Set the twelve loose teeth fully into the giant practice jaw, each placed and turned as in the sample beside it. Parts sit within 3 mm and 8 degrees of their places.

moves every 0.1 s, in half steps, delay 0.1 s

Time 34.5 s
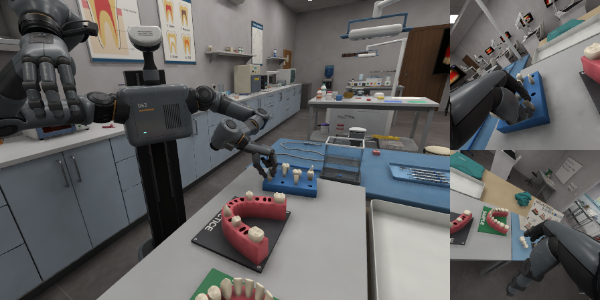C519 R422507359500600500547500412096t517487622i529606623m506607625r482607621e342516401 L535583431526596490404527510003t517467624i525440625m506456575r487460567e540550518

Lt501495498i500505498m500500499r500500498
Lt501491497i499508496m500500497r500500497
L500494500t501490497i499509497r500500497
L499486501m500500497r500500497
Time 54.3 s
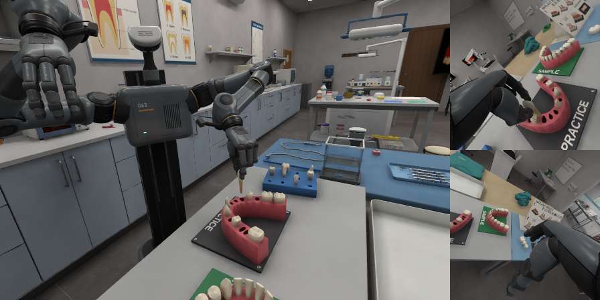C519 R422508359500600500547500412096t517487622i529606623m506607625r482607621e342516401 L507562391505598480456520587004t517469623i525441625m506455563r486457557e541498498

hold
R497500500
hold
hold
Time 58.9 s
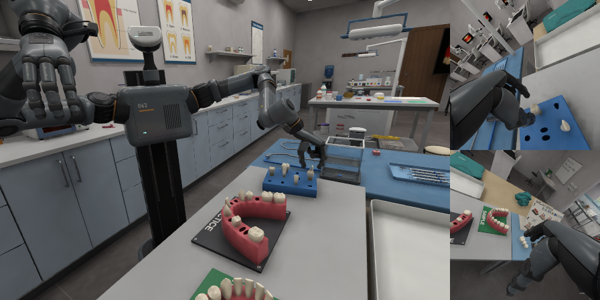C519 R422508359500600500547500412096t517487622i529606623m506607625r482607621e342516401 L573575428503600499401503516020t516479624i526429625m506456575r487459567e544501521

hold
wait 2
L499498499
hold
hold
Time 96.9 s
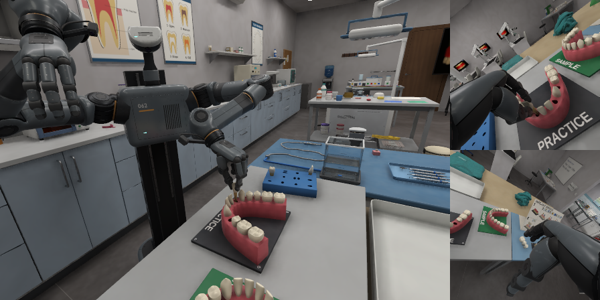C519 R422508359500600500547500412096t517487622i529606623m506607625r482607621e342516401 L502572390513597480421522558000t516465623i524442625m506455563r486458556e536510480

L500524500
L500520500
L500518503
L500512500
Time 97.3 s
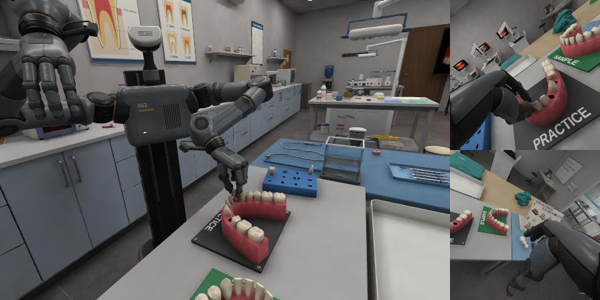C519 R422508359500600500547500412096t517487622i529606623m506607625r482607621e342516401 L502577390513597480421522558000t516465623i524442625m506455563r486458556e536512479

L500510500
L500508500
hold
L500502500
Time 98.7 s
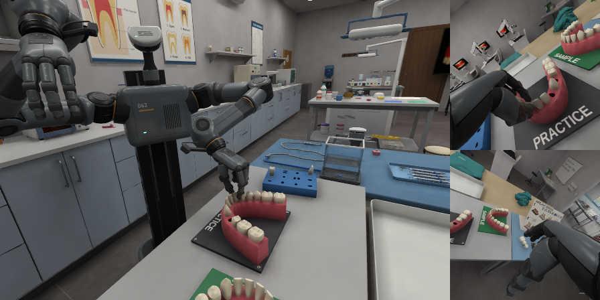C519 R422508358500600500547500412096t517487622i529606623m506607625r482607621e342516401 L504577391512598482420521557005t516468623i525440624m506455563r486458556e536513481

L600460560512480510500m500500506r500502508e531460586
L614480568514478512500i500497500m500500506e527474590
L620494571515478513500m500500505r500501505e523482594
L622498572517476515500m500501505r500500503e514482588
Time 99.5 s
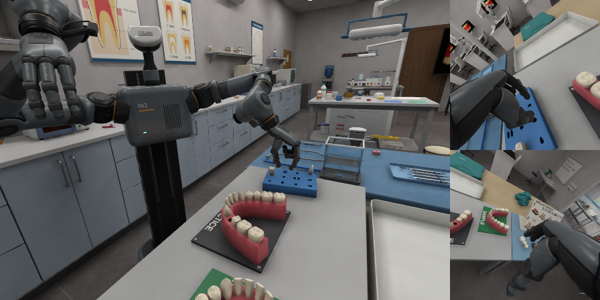C519 R422508359500600500547500412096t517487622i529606623m506607625r482607621e342516401 L550569420496600502405495531013t517474623i525433625m506457575r487460566e544503516

L614520566511478514500
L602528558508480514500
L568526540505488509500
L536518524503494503500
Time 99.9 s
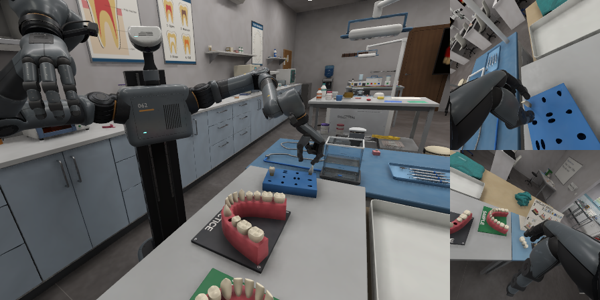C519 R422508359500600500547500412096t517487622i529606623m506607625r482607621e342516401 L574573435483598507403482514013t517474623i525433625m506457575r487460566e544503524

L514508509
hold
hold
hold
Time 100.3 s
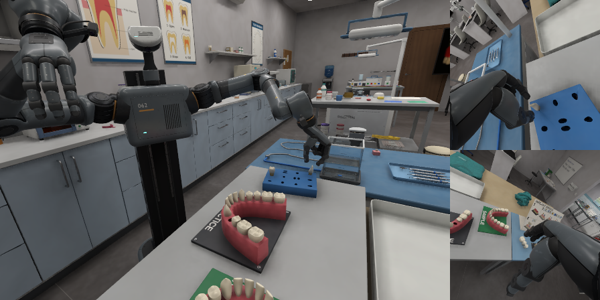C519 R422508359500600500547500412096t517487622i529606623m506607625r482607621e342516401 L579575438481598508403480511013t517474623i525433625m506457575r487460566e544503525

hold
hold
L497506500501500501500
L499512499
L500518500501502499500
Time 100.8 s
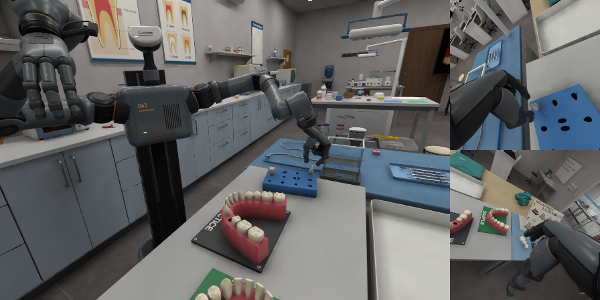C519 R422508359500600500547500412096t517487622i529606623m506607625r482607621e342516401 L578576438481598508403480511013t517474623i525433625m506457575r487460566e544503525

L500522500
L500522500500500500500
L500518500
L500514500
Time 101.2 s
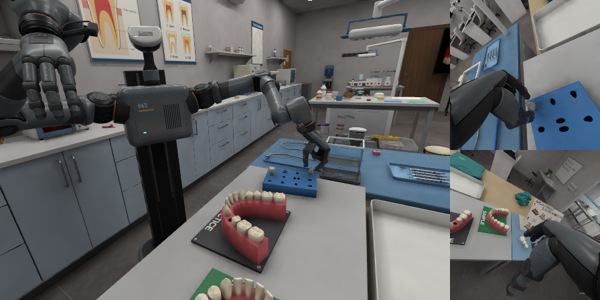C519 R422508359500600500547500412096t517487622i529606623m506607625r482607621e342516401 L578580438481598509403480511013t517474623i525433625m506457575r487460566e544505524

L500510500
L500506500
hold
hold
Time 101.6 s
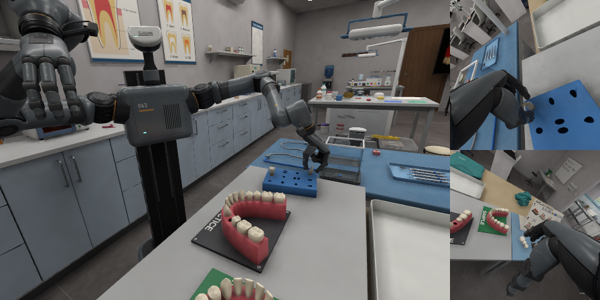C519 R422508359500600500547500412096t517487622i529606623m506607625r482607621e342516401 L578583438481598509403480511013t517474623i525433625m506457575r487460566e544506523

hold
Lt500496500i500503500
hold
Li500504500
Lt500497500i500504500
Li500504500
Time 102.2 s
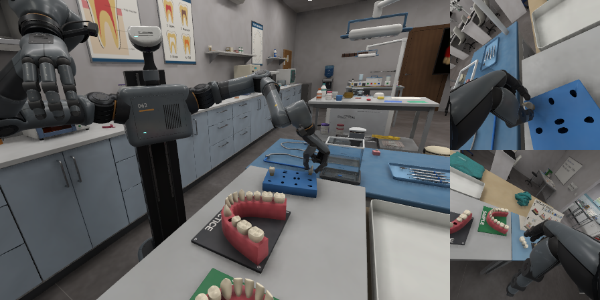C519 R422508359500600500547500412096t517487622i529606623m506607625r482607621e342516401 L578583438481598509403480511008t517471623i525436625m506457575r487460566e544506523

Lt500497500i500504500
Li500504500
Lt500497500i500504500
Lt500497500i500504500
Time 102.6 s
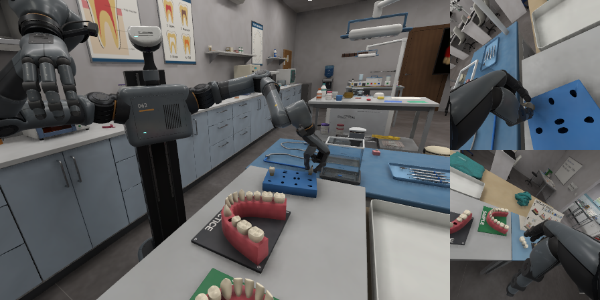C519 R422508359500600500547500412096t517487622i529606623m506607625r482607621e342516401 L578583438481598509403480511003t517468623i525440625m506457575r487460566e544506523

Lt500499500i500501500
Lt501496499i500505498m500500498r500500499
Lt501492497i499508496m500500497r500500497
L500498500t501491497i499509496m500500497
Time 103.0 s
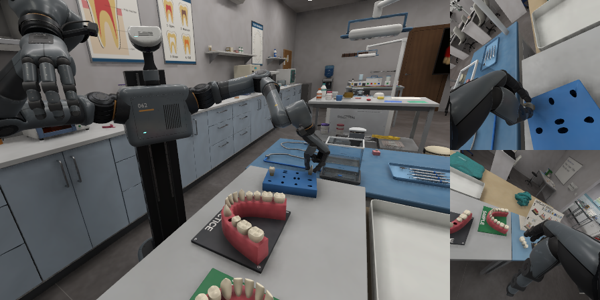C519 R422508359500600500547500412096t517487622i529606623m506607625r482607621e342516401 L578583438481598509403480511002t517467623i524442625m506457574r487460566e544506523

L500490500t501490497i499509497m500500497r500500497
L497466500500502500500m500500497r500500497
L496438498500504500500m500500497r500500497
L482418487500518500500t503491498m500500497r500500497
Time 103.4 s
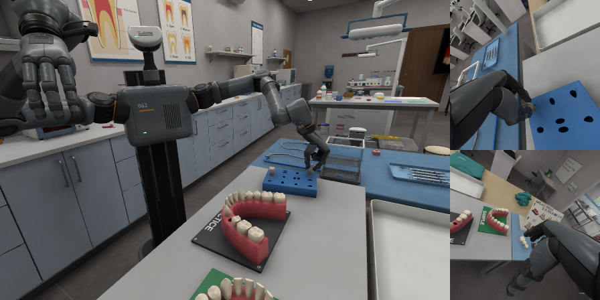C519 R422508359500600500547500412096t517487622i529606623m506607625r482607621e342516401 L578580438481598509403480512000t516466623i524443624m506456570r487460562e544505524

L456412468500540500500e493472504
L431428453500560500500m500500497r500499497
L411454438500578500500
L400480429500590500500m500500497
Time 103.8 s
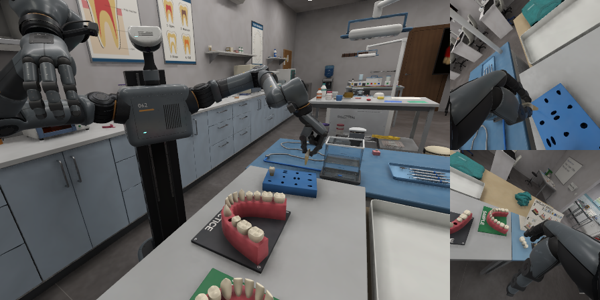C519 R422507359500600500547500412096t517487622i529606623m506607625r482607621e342516401 L570562432484598514410480538000t516465623i524443625m506456567r487459559e543500525

L399494428500592500500m500499498r500499499
L396500428499594501500
L396502428499594501500e500498448
L397500429499592501500
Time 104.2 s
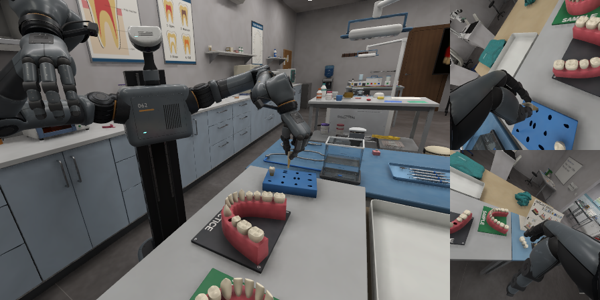C519 R422508359500600500547500412096t517487622i529606623m506607625r482607621e342516401 L548560416497598521455480587000t516465623i524443625m506456564r487458557e544500518

L397500429497592503500
L396502428497594503500
L397502429499594501500
L397502432499594501500
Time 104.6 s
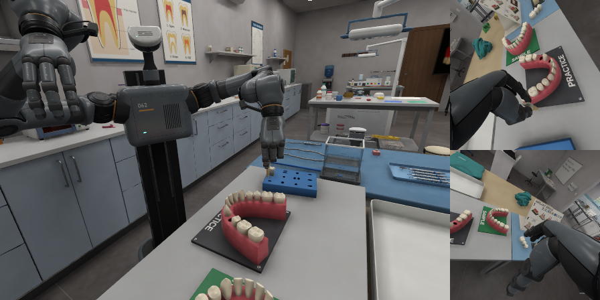C519 R422508359500600500547500412096t517487622i529606623m506607625r482607621e342516401 L526560400510598518522480595000t516465623i524443625m506455564r487458557e543502502

L399504431499592501500e461522391
L403510435499590501500e449524391
L411518441499582501500
L433524456500562503500
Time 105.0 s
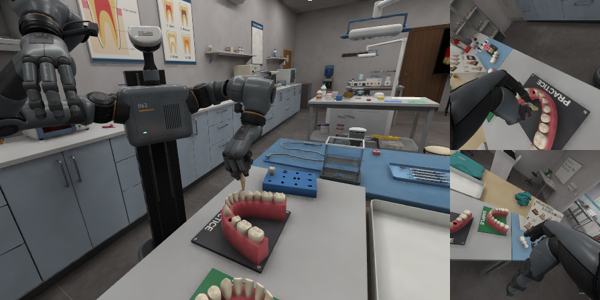C519 R422508359500600500547500412096t517487622i529606623m506607625r482607621e342516401 L504561384518598507579481558000t516465623i524443625m506455564r487458557e535507479

L461518473499536501500
L485508490497518500500
L496502498
L500500503500500500500
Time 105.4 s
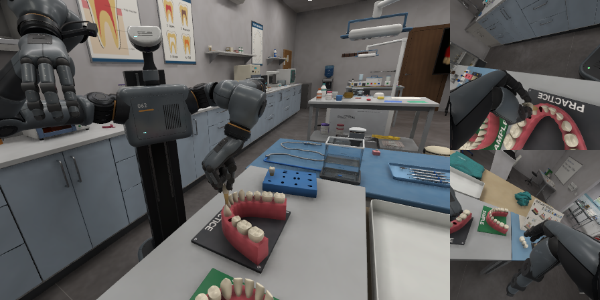C519 R422508358500600500547500412096t517487622i529606623m506607625r482607621e342516401 L494565377519598501594482530000t516465623i524443625m506455564r487458557e526512467

hold
hold
Lt504491497m500500499r500499499
hold
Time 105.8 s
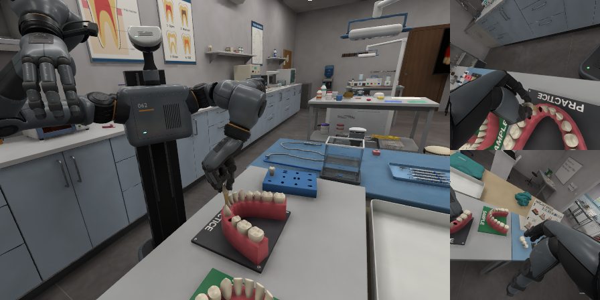C519 R422508359500600500547500412096t517487622i529606623m506607625r482607621e342516401 L494565377519598501594482530000t516465623i524443625m506455564r487458557e526512467

L501500501499496501500
L501502501498492504500
L500506500497492506500
L500510500497494506500
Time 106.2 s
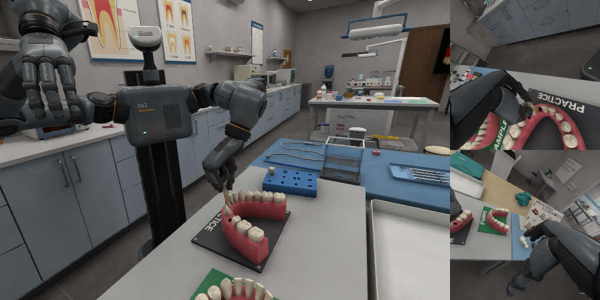C519 R422508359500600500547500412096t517487622i529606623m506607625r482607621e342516401 L494565377517598501593483533000t517465623i524443625m506455563r486457556e527512468

L501516501500496503500
L500522500
L500526500
L500528500e500508500
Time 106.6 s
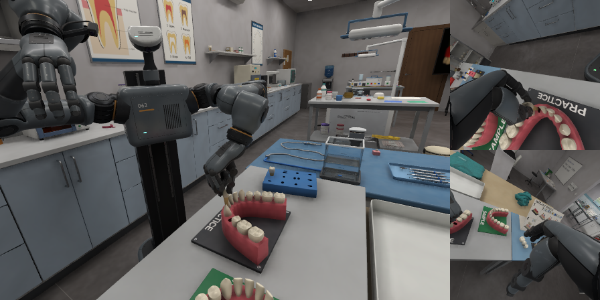C519 R422508359500600500547500412096t517487622i529606623m506607625r482607621e342516401 L494569377515599501592486536000t517465623i524443625m506455563r486457556e528514469

L500526500e499502499
L500524500e500506503
L500522500
L500520500
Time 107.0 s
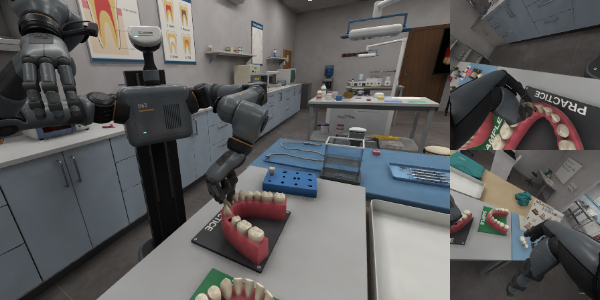C519 R422508359500600500547500412096t517487622i529606623m506607625r482607621e342516401 L494575377515599501592486536000t517465623i524443625m506455563r486457556e528516469

L500514500
L499512501
L499508501
L500506500
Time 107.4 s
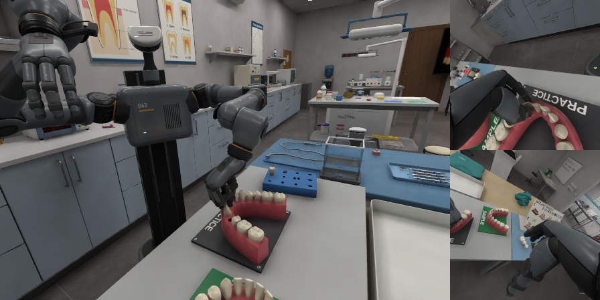C519 R422508359500600500547500412096t517487622i529606623m506607625r482607621e342516401 L494578377515599501592486535000t517465623i524443625m506455563r486457556e528518468

hold
hold
hold
L500502500t501496499i499505498
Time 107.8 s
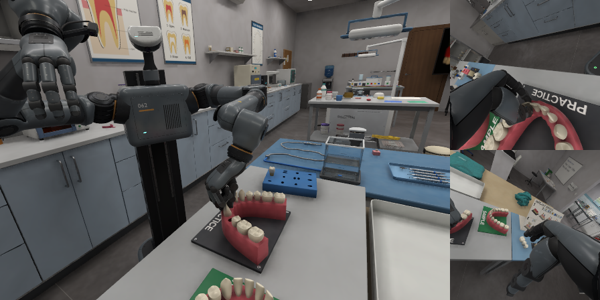C519 R422508359500600500547500412096t517487622i529606623m506607625r482607621e342516401 L494579377515599501592486535000t517466623i524443625m506455563r486457556e528518468

Lt501500500i500501500
Lt500501500i500499500
L501498501t500501500i500498500
L501494504t500502500i500497500
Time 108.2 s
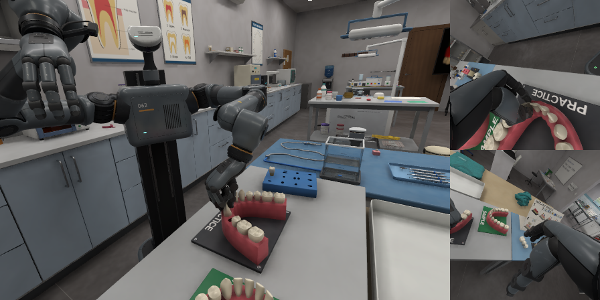C519 R422508359500600500547500412096t517487622i529606623m506607625r482607621e342516401 L494579377515599501592486535002t517467623i524442625m506455563r486457556e528518468

L507484510499502501500t500502500i500497500
L522466529500506503500t500508500i501491500m500501504r500502504
L541456552501512504500t500510500i501489500m500500506r500503506
L559462577500518506500m500500506r500502507e545482565
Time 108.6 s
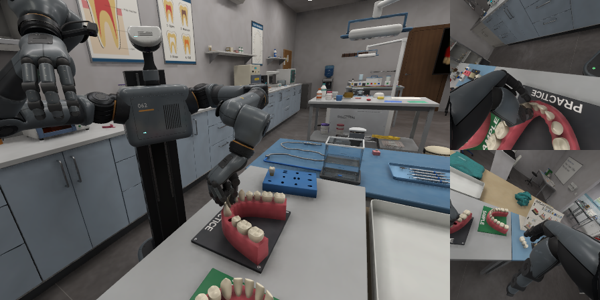C519 R422508358500600500547500412096t517487622i529606623m506607625r482607621e342516401 L496575380514599500593486534008t517470623i525437625m506456564r486458557e531517471

L572474594501524507500m500500506r500501506e547488579
L578488600503526509500m500500505r500500504e541494582
L579498601503526509500m500500504r500500503e534494580
L579500601503524509500m500500503
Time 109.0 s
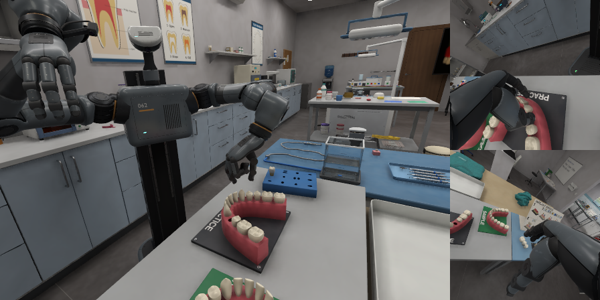C519 R422507359500600500547500412096t517487622i529606623m506607625r482607621e342516401 L510569399509600498598491518020t517478623i526429625m506456572r487460565e540514488

L579500601505524509500
L579504601505526509500
L578510600504526507500
L569520591505524506500e506492553
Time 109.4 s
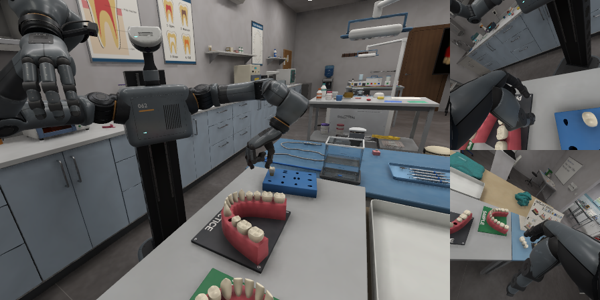C519 R422508359500600500547500412096t517487622i529606623m506607625r482607621e342516401 L527570421503600499600497499020t517479623i526429625m506456575r487460567e545514505

L559526577505520506500
L540522551504512504500
L520514527504506502500
L510506510
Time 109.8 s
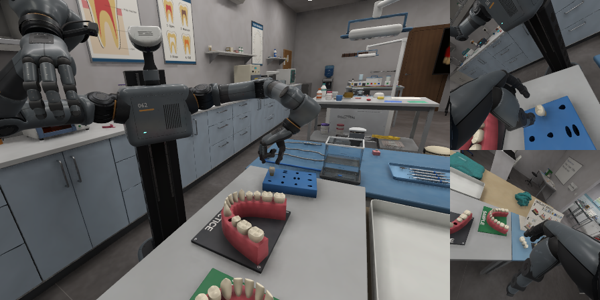C519 R422508359500600500547500412096t517487622i529606623m506607625r482607621e342516401 L539574438498600501599502485020t517479623i526429625m506456575r487460567e546513514

L501502501500502500500
hold
hold
L500506500
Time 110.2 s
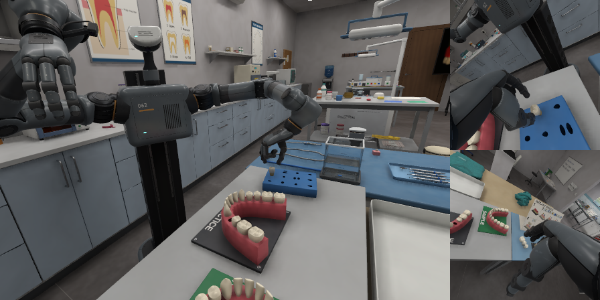C519 R422508359500600500547500412096t517487622i529606623m506607625r482607621e342516401 L540575439498600502599502484020t517479623i526429625m506456575r487460567e546513514

L500514500
L500520500
L500522500
L501520501
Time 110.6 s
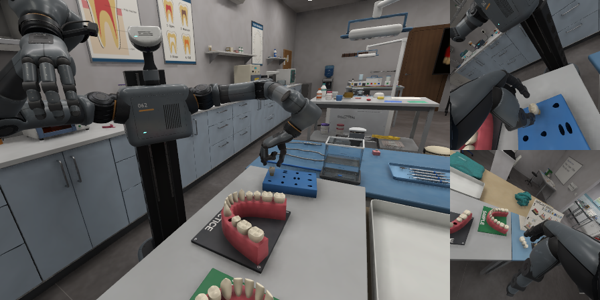C519 R422508359500600500547500412096t517487622i529606623m506607625r482607621e342516401 L540577439498600502599502484020t517479623i526429625m506456575r487460567e546514514

L501518501
L500514500
L500510500
L500506500
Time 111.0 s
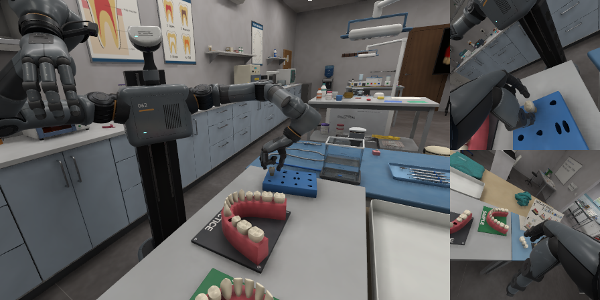C519 R422508359500600500547500412096t517487622i529606623m506607625r482607621e342516401 L540581439498600502599502484020t517479623i526429625m506456575r487460567e546516513

hold
hold
hold
L500500500t500496500i499505500
hold
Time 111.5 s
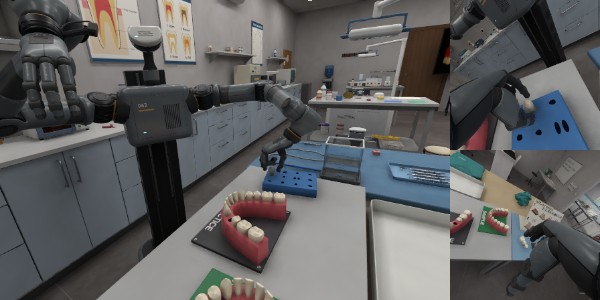C519 R422508359500600500547500412096t517487622i529606623m506607625r482607621e342516401 L540582439498600502599502484020t517479623i526429625m506456575r487460567e546516513

Li499505500
Lt500497500i499505500
Li499505500
Lt500497500i499505500
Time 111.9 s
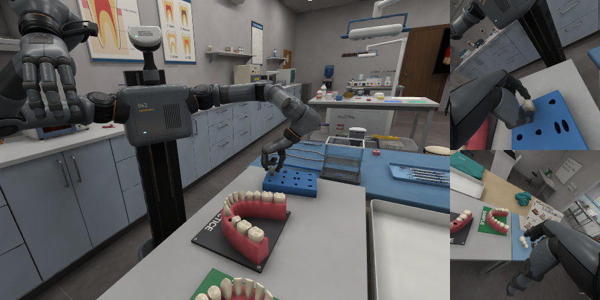C519 R422508359500600500547500412096t517487622i529606623m506607625r482607621e342516401 L540582439498600502599502484012t517474623i525436625m506456575r487460567e546516513

Lt500501500i500501500
Lt501497500i500504499m500500499r500500499
Lt501493498i499507497m500500497r500500497
Lt501490498i499508497
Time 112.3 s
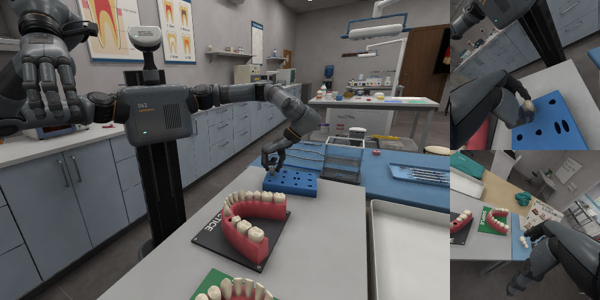C519 R422508359500600500547500412096t517487622i529606623m506607625r482607621e342516401 L540582439498600502599502484011t517474623i525438625m506456574r487460566e546516513

L500496500t501490498i499509497m500500497r500500497
L499488501m500500497r500500497
L499466499m500500497r500500497
L496438496500498500500t502490498i499510497m500500497r500500497
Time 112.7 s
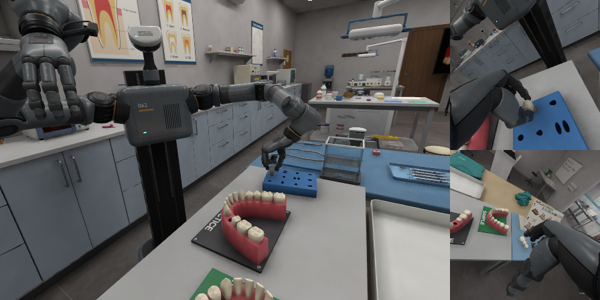C519 R422508359500600500547500412096t517487622i529606623m506607625r482607621e342516401 L540581439498600502599502484009t516473623i525439625m506456570r487460562e546516514

L485418478500492500500m500500497r500500497
L470412451500482500500m500500497e496476476
L454430422500472500500m500500497r500499498e494478456
L441456399500464500500
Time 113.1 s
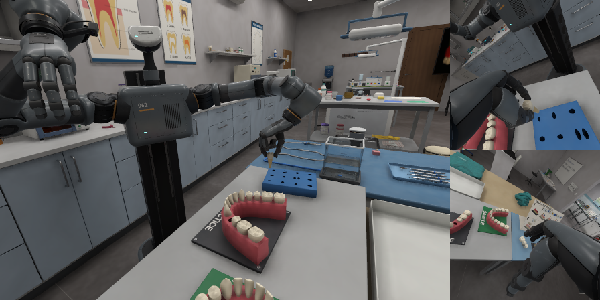C519 R422507359500600500547500412096t517487622i529606623m506607625r482607621e342516401 L536563431498600501600502493009t516473623i525439625m506456566r487460559e546511512

L434480389500460500500m500499498r500499499
L431494386500458500500
L431500386500458500500m500499498r500499499
L431502386497458500500e477500429
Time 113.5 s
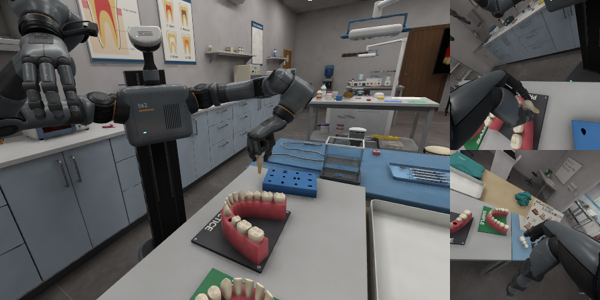C519 R422508359500600500547500412096t517487622i529606623m506607625r482607621e342516401 L521559407498600502597501524009t516473623i525439625m506455564r487459557e543511498

L431504386497458500500e471496431
L430504385497458500500e464498427
L434512389497460500500e460502428
L441522399497464500500e457506431
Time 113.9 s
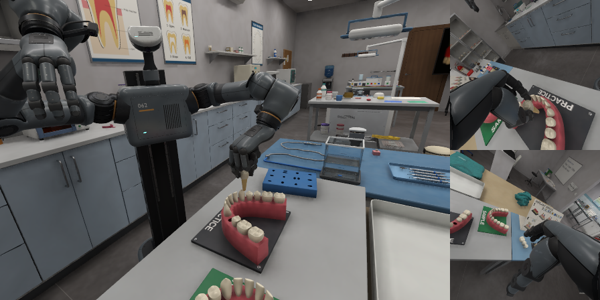C519 R422508359500600500547500412096t517487622i529606623m506607625r482607621e342516401 L507560382498600501585502552010t516473623i525439625m506455563r487458557e537511481

L454526422497472500500
L472520452497482497500
L488510478497490497500
L499506496497496500500
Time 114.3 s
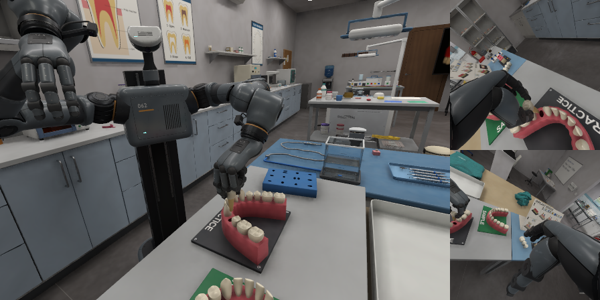C519 R422508358500600500547500412096t517487622i529606623m506607625r482607621e342516401 L498564367498600500575501567010t516473623i525439625m506455563r487458557e529512469

L501504501
hold
hold
hold
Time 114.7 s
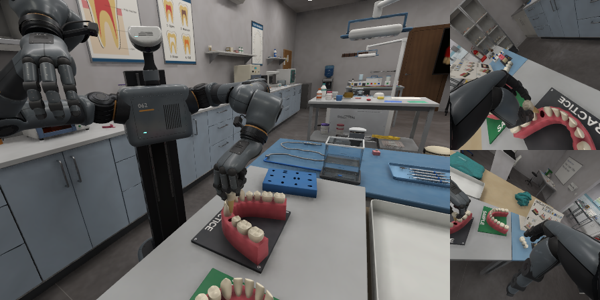C519 R422508359500600500547500412096t517487622i529606623m506607625r482607621e342516401 L498564367498600499574502567010t516473623i525439625m506455563r487458557e529512469

L499506501501502499500
L497512500
L497520500
L497526500500500497500
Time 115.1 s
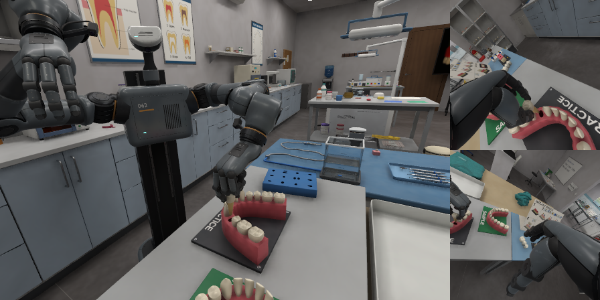C519 R422508359500600500547500412096t517487622i529606623m506607625r482607621e342516401 L498566367499600500575501567010t516473623i525439625m506455563r487458557e528513469

L499528501
L500528500
L500528500
L500528500
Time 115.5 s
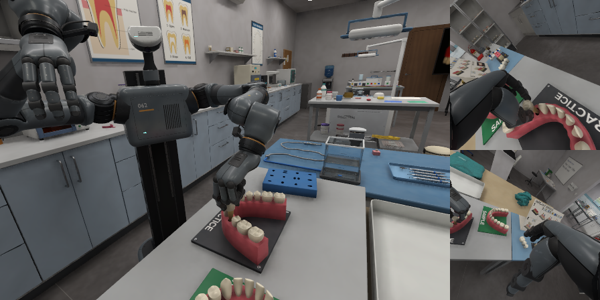C519 R422508359500600500547500412096t517487622i529606623m506607625r482607621e342516401 L498573367500600500575500567010t516473623i525439625m506455563r487458557e528516469

L500524500e499506499
L500520500e499506499
L500516500e499506499
L500514500e499504499
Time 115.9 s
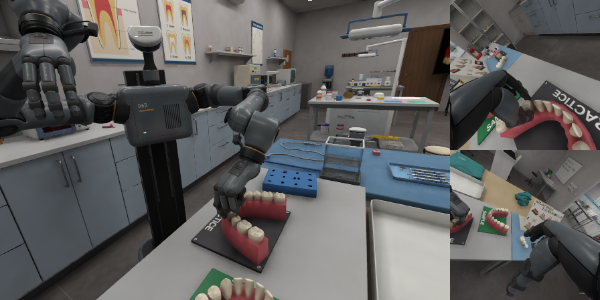C519 R422508359500600500547500412096t517487622i529606623m506607625r482607621e342516401 L498578367500600500575500566010t516473623i525439625m506455563r487458557e528518468

L501510501
L499506501
hold
L500500500
